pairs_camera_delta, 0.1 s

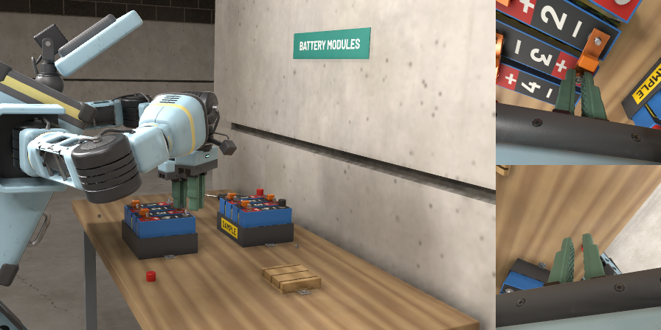R -111 84 1226, -3 99 17, -38 15 -91, 13. L -185 104 1542, -3 98 17, 80 -8 60, 9. Base. Camera 495, 3 -98 -17

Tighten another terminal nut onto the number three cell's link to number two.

R: position x=+0 y=+0 z=+0 | L: position x=+0 y=+1 z=+0 rotation rx=-0.7 ry=+28.1 rz=+4.9 grip=-9 | base forward=+0 left=+0 turn_left=+0.0
